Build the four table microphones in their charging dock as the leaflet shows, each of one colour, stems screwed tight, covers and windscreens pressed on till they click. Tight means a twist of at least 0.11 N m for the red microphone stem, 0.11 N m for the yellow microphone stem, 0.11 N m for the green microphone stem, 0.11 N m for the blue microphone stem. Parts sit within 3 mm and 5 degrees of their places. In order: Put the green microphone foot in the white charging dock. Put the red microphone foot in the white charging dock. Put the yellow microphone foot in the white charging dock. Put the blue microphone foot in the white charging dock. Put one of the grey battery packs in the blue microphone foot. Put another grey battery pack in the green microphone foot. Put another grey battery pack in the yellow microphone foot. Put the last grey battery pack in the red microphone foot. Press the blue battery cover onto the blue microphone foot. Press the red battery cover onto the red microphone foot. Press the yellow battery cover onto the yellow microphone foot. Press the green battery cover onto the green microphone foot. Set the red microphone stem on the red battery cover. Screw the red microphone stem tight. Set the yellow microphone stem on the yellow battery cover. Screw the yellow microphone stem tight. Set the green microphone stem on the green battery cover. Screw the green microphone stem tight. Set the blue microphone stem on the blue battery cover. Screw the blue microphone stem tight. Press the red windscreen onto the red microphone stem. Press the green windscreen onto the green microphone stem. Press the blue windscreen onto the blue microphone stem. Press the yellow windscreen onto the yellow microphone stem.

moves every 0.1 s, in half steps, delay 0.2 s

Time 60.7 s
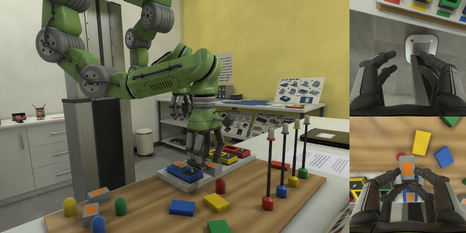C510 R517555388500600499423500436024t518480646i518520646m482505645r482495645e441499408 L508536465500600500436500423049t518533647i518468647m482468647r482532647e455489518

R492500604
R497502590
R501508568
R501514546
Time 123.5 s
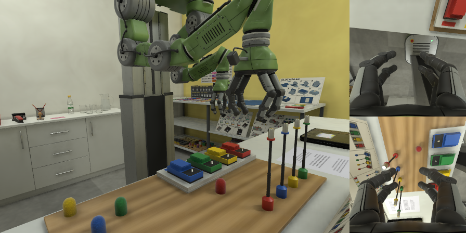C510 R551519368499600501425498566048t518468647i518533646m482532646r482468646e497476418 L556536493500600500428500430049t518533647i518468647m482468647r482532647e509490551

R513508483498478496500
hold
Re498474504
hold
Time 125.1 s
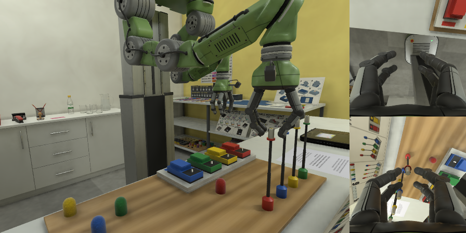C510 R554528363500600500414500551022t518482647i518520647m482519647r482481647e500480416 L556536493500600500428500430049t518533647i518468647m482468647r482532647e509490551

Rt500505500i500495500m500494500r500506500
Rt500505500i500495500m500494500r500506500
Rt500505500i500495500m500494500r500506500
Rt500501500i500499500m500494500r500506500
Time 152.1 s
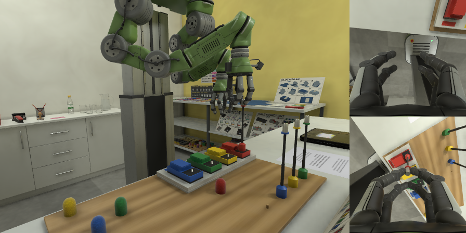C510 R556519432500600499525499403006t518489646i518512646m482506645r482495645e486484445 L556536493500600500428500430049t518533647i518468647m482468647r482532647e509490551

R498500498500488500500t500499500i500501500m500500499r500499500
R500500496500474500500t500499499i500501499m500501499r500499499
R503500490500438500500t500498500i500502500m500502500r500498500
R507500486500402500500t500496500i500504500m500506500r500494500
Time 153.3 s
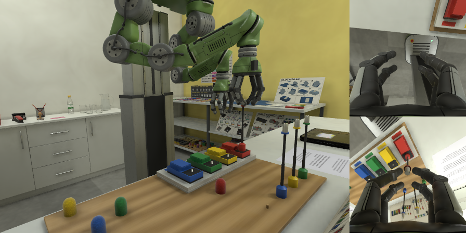C510 R563519428500600500592500540018t518483646i518517646m482516646r482483646e490478444 L556536493500600500428500430049t518533647i518468647m482468647r482532647e509490551

R511498515500378500500e510498503
R507500517500378500500e506502504
R503500518500376498500e500500504
R498498520500378498500e498500506
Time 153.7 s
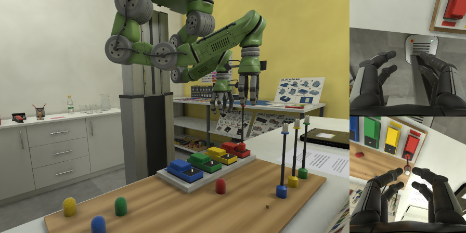C510 R565519431500600500528500596018t518483646i518517646m482516646r482483646e493477444 L556536493500600500428500430049t518533647i518468647m482468647r482532647e509490551

R495498520500378500500e496500506
R491500517500378500500e494504506
R487500515500378500500e490504505
R485500513500378500500e488504505
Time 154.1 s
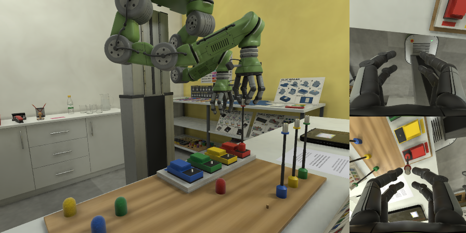C510 R564519435500600501436500577018t518483646i518517646m482516646r482483646e492477445 L556536493500600500428500430049t518533647i518468647m482468647r482532647e509490551

R483498509500378500500e486502503
R480500504500378500500e484504503
R480498500500378500500e484506503
R480500498500378500500e484508501
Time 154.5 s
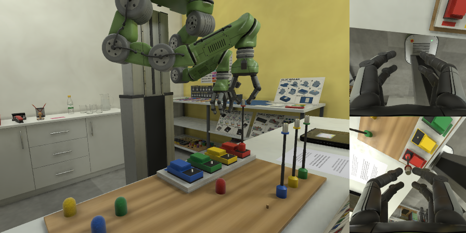C510 R562518437500600500401500512018t518483646i518517646m482516646r482483646e489478446 L556536493500600500428500430049t518533647i518468647m482468647r482532647e509490551

R481498493500376500500e486506501
R483500489500378500500e486502499
R485500487500378500500e490500499
R489500485500378500500e490496497
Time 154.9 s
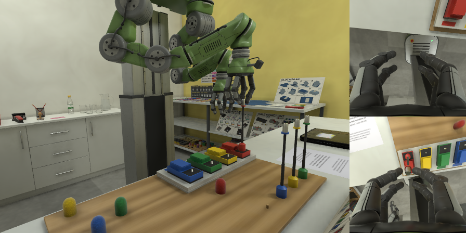C510 R557519436500600500435500424018t518483646i518517646m482516646r482483646e485479446 L556536493500600500428500430049t518533647i518468647m482468647r482532647e509490551

R493500483500378500500e494494498
R495500482500386500500e496492498
R497500488500426500500e498494498
R498498496500470500500e498496500
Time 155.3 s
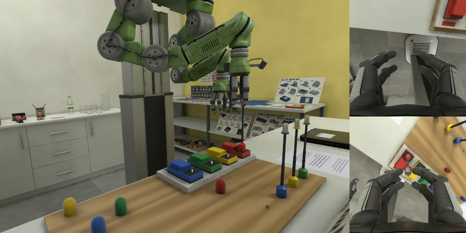C510 R556519432500600500511500401018t518483646i518517646m482516646r482483646e484478446 L556536493500600500428500430049t518533647i518468647m482468647r482532647e509490551

hold
hold
Rt500502500i500498500m500498500r500502500
R498500500500502500500t500504500i500496500m500496500r500504500
Rr500504500
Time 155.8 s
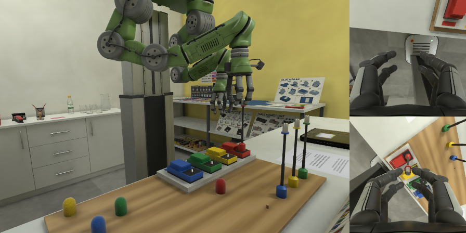C510 R556518432500600500517500401017t518484646i518516646m482516646r482484646e484478445 L556536493500600500428500430049t518533647i518468647m482468647r482532647e509489551

Rt500504500i500496500m500496500r500504500
R500498500t500504500i500496500m500496500r500504500
Rt500504500i500496500m500496500r500504500
Rt500499500i500501500m500496500r500505500
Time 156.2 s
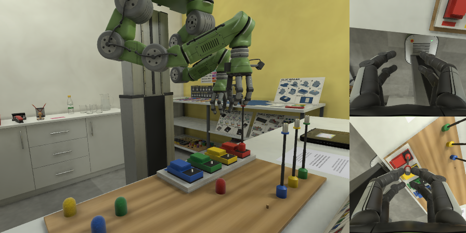C510 R556518432500600500516500401009t518488647i518513647m482511646r482489646e484478445 L556536493500600500428500430049t518533647i518468647m482468647r482532647e509489551

Rm500496500r500505500
Rm500496500r500505500
Ri500499500m500498500r500502500
Rt500509497i500487495m500489495r500511495
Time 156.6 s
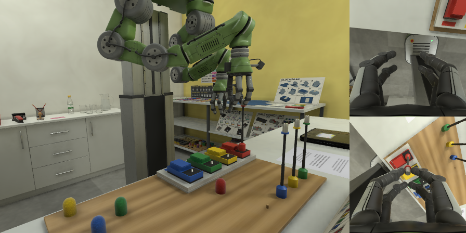C510 R556518432500600500516500401012t518487646i518514647m482507647r482493647e484478445 L556536493500600500428500430049t518533647i518468647m482468647r482532647e509489551

Rt500517492i500475488m500478487r500522487
R498500500500504500500t500501500i500498499m500498499r500503499
R498498502500510500500t500508497i500487495m500487494r500514494
R498498504500526500500t500516492i500476487m500476486r500524486
R497500508500544500500t500521489i500469483m500469481r500531480
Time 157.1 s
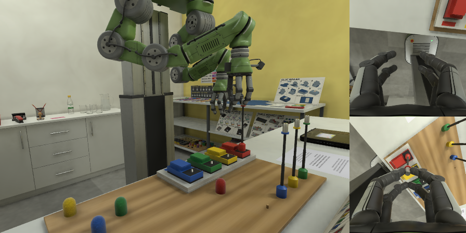C510 R556518432500600500514500401008t518488646i518512646m482506646r482494646e484478445 L556536493500600500428500430049t518533647i518468647m482468647r482532647e509489551

R501500512500576500500
R503498516500602500500i500470483
R507498517500616500500
R509498515500620500500e514512503
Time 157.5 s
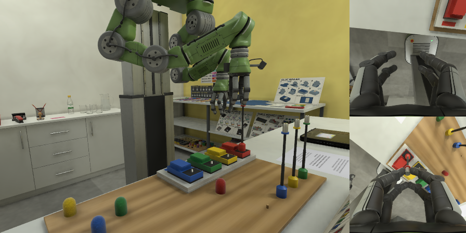C510 R556519434499600500473500404005t518489646i518511646m482505645r482495646e485481446 L556536493500600500428500430049t518533647i518468647m482468647r482532647e509489551

R513498513500620500500e514502501
R515500509500620500500e514496501
R518500505500620500500e514494501
R516500501500620500500e514494499
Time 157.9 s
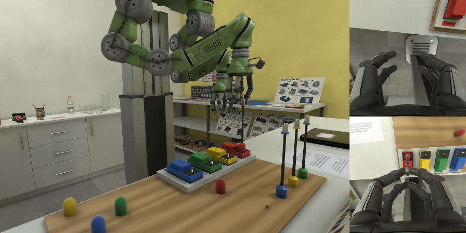C510 R559519437499600501410500456005t518489646i518511646m482505645r482495646e488482446 L556536493500600500428500430049t518533647i518468647m482468647r482532647e509490551

R516498497500620500500e514496499
R515500493500620500500e512492497 Le500502500
R515500489498620500500e514496497
R511500487498620500500e512498497
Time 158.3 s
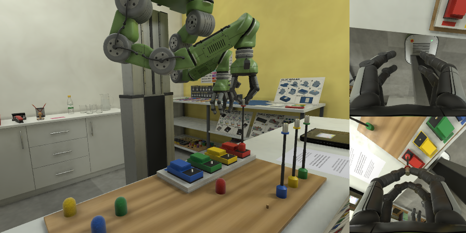C510 R563519437499600501408499539005t518489646i518511646m482505645r482495646e491481446 L556536493500600500428500430049t518533647i518468647m482468647r482532647e509490551

R509498485500622498500e510500495
R505498482500620498500e502494494
R502498480500620498500e504498494
R497500482500620500500e502502494
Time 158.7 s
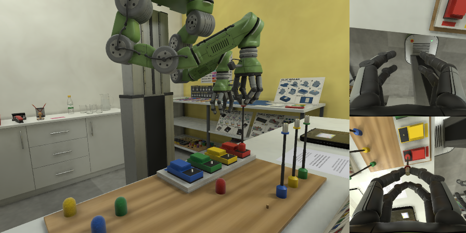C510 R565519433500600500479500598005t518489646i518511646m482505645r482495646e493480445 L556536493500600500428500430049t518533647i518468647m482468647r482532647e509490551

R493500481500620500500e498502496
R489500483500620500500e494500498
R485500487500620500500e490502497
R483500489500620500500e490506499
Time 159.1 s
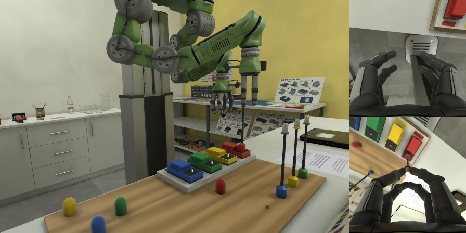C510 R565519430500600500551500586005t518489646i518511646m482505645r482495646e492480444 L556536493500600500428500430049t518533647i518468647m482468647r482532647e509490551

R481500493500620500500e488506501
R480500496500620500500e486504501
R480500500500622500500e486504503
R482500503500620500500e486506503
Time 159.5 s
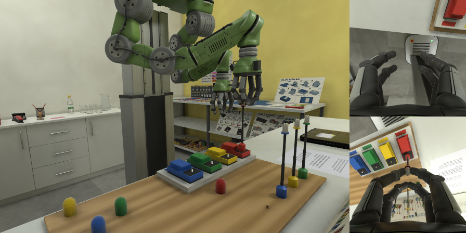C510 R561519428500600500598500518005t518489646i518511646m482505645r482495646e490481444 L556536493500600500428500430049t518533647i518468647m482468647r482532647e509490551

R481500507500620500500e486506505
R483498511500620500500e486506505
R487500515500620500500e490510505
R491500515500612500500e492508503
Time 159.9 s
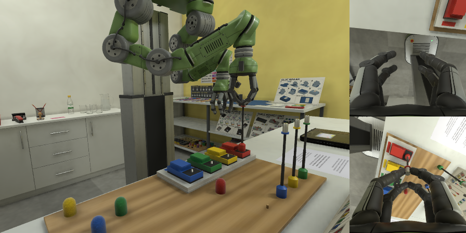C510 R558519429500600500578500437005t518489646i518511646m482505645r482495646e487483444 L556536493500600500428500430049t518533647i518468647m482468647r482532647e509490551

R495500512500572500500
R498500504500528500500
hold
hold
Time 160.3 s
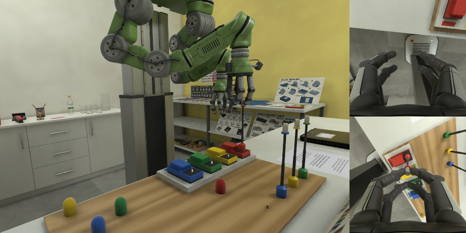C510 R556519432500600500525500403005t518489646i518511646m482505645r482495646e486484445 L556536493500600500428500430049t518533647i518468647m482468647r482532647e509490551

R498500500500500500500
Rt501516492i499477488m500477487r500524486
R498498500500498500500t500505498i500492497m500492496r500509496
R498498500500494500500t500499500i500501500m500501500r500499500
R500500498500480500500t500499500i500501500m500501500r500499500
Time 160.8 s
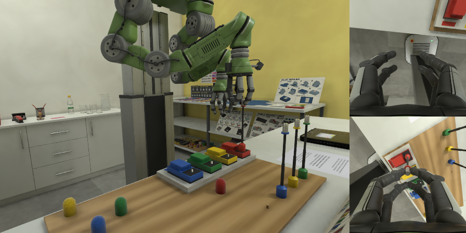C510 R556519432500600500526500404007t518489646i518512646m482506646r482495646e486484445 L556536493500600500428500430049t518533647i518468647m482468647r482532647e509491551

R500500494500462500500t500498500i500501500m500501500r500498500
R505500492500436500500t500498500i500501500m500501500r500498500
R509500493500414500500t500494500i500505500m500507500r500493500
R514498495500396500500t500488500i500513500m500515500r500485500
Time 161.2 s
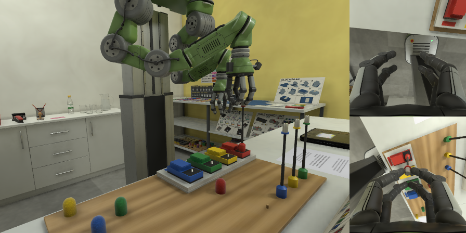C510 R557519431500600500550500413011t518486646i518514646m482508646r482492646e486483445 L556536493500600500428500430049t518533647i518468647m482468647r482532647e509490551

R514498499500386500500t500488500i500513500m500517500r500483500
R512498503500380500500t500493500i500508500
R510500505500378498500e506492500 Le500498500
R508500507500380498500e506500500
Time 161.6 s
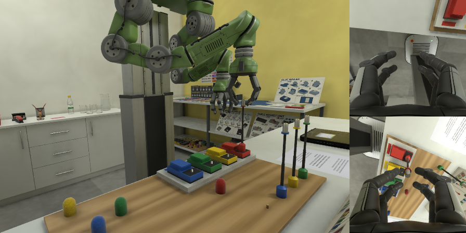C510 R560519430500600500599500485035t518474646i518526646m482524646r482476646e488479445 L556536493500600500428500430049t518533647i518468647m482468647r482532647e509491551

R506500506500380500500e504502500
R499498508500380500500e502500502
R497500508500378500500e498502502
R494500506500378500500e496500502
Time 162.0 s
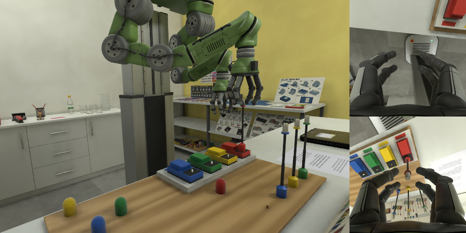C510 R561519432500600500582500557035t518474646i518526646m482526646r482474646e489479445 L556536493500600500428500430049t518533647i518468647m482468647r482532647e509490551

R494500504500378500500e496504502
R492498501500378500500e496502502
R492498497500378500500e494500500
R494498494500378500500e496502500 Le500496500
